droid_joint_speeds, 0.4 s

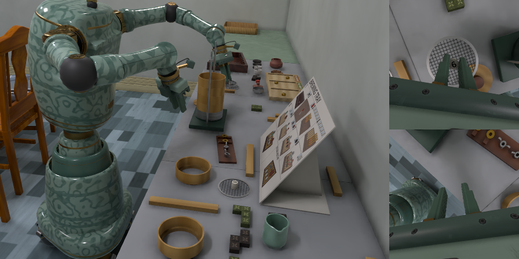R joints 104 61 -91 122 -114 80 -15, 482 -194 150, 21 31 -92, 82 -58 -1, 28. L joints 114 50 -112 91 -104 63 -7, 625 273 118, 34 -19 -92, -50 -87 -1, 17. Torso joints 240. Base. Camera 674 -1311 618, -11 89 -44, 99 14 4

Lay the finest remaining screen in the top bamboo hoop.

[0.00, 0.00, 0.00, 0.00, 0.00, 0.00, 0.00, 0.75, 0.42, 0.17, 0.02, 0.87, -0.35, 0.42, 0.78, 1.00, 0.000, 0.000, 0.000, 0.000]
